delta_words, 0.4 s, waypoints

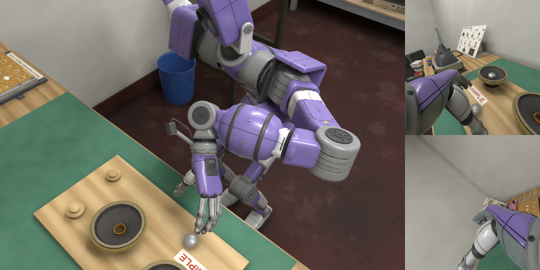R -303 390 906, -33 8 -94, -94 4 34, 96, tips 15 -12 123, 21 106 124, 4 106 125, -13 107 122. L -33 755 490, -40 88 -25, -48 3 88, 96, tips 15 10 123, 21 -105 124, 4 -107 125, -13 -107 122. Base. Camera 863, 0 72 70, 100 0 0

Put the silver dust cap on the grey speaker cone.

R right 0 tipaway 0 L right 60 down 8 away 6 tipnear 4 ccw 6 tipleft 9t500502499i500500500m500501500r500500500 B500500500
